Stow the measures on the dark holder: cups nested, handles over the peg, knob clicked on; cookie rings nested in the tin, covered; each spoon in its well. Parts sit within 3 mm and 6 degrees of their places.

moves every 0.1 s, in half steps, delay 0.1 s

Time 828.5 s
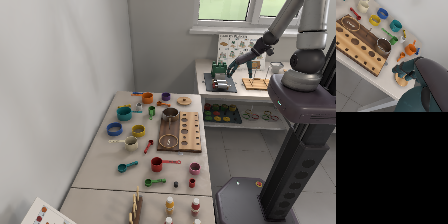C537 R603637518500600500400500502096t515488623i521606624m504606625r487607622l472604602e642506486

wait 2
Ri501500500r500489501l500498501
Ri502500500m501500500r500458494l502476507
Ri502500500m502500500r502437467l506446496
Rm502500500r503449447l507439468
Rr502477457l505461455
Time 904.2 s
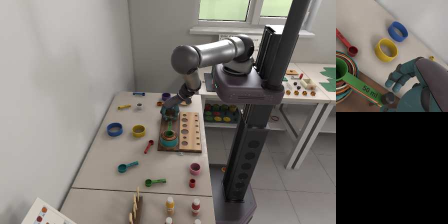C537 R509687487500600500400500503031t515524624i524570625m506569625r490540564l478540558e520578428

R440430500t500488500i500512500m500513500r500500502e516398514
R403448498t500476500i500524500m500524500e511406522
R375472499t501470500i499530500m500531501e501430529
R357490499t501477499i499522500m500525500e490454534
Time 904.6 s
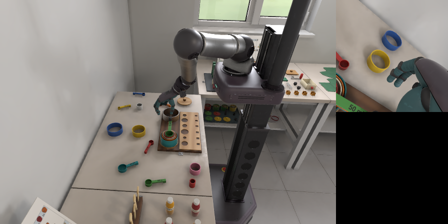C537 R499678487500600500400500503064t515508625i524587626m506587625r490540566l479539559e522564430

R350502498t500485497e481472538
R348508499500500500500t500493498i500505498e472488543
R349516496e467498543
R350522498t500499500e461512548
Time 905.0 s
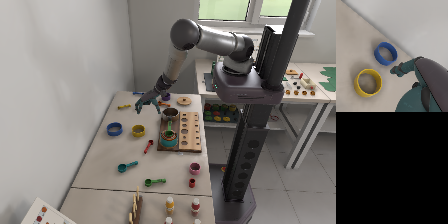C537 R477678486501600500400501503096t515488623i523602626m506606625r490540566l479539559e519558435

R350528498e457524552
R352536499e452536557
R356544497e451546560
R360554497e449558565
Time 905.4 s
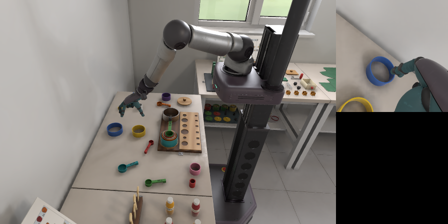C537 R454683486501600500400501503096t515488623i523602626m506606625r490540566l479539559e513561444

R374564497501500502500e451570564
R394572498e458576559
R424570499e466576548
R453564501e477568531
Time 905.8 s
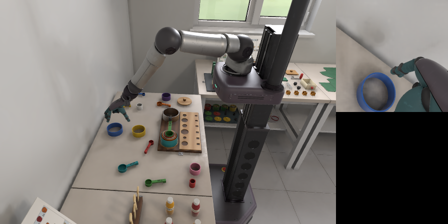C537 R434693485501600500400501503096t515488623i523602626m506606625r490540566l479539559e505570454

R476548501e486552518
Re494534505
hold
R501504502
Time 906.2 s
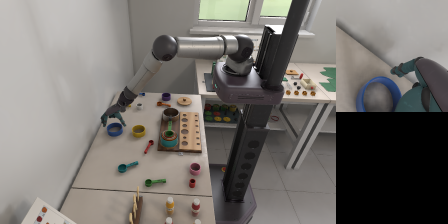C537 R430700485501600500400501503096t515488623i523602626m506606625r490540566l479539559e502578458

hold
hold
hold
R504508503
R504516503
